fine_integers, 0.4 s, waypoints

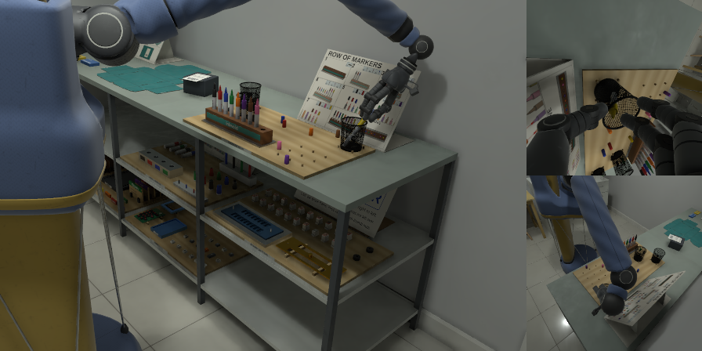R 296 -1028 934, -2 52 -86, -59 68 43, 32, tips 0 -22 176, 15 45 178, -15 21 178. Base. Camera -1261 -479 1462, 90 -11 -43, -11 -99 4
29617,-102785,93430,-9161,27443,7775,3195,0,-2167,17643,1517,4491,17799,-1517,2064,17783,0,0,0

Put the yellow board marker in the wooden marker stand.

29628,-102771,93415,-9157,27442,7783,2789,0,-1867,17743,1517,4493,17793,-1517,1764,17883,-1,-2,2
